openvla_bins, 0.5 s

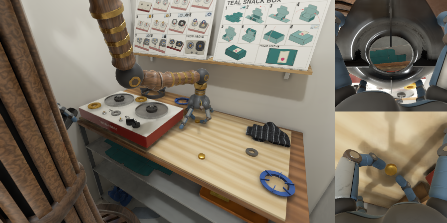R 184 57 1043, 0 88 47, -66 -35 66, 42, tips 0 -31 162, 144 0 160, 0 30 163, -146 0 157. L -557 62 787, 13 81 57, -99 14 2, 195, tips 0 126 167, 127 0 167, 0 -127 167, -127 0 167. Base. Camera 1362, -1 -88 -47

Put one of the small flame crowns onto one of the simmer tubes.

128 132 130 128 128 128 50 128 130 128 127 128 129 128 126 128 128 128 128 128 128 128 128 128 128 255 128 128 128 128 128 128 128 128 128 128 128 128 128 128 128
